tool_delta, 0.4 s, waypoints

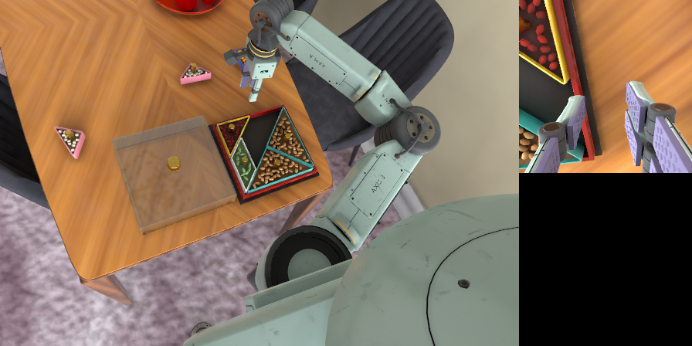R 114 708 538, 0 100 -1, -25 1 97, 35. Base. Camera 1544, 18 91 38, 98 -19 0

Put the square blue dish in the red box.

R451661501498499500500
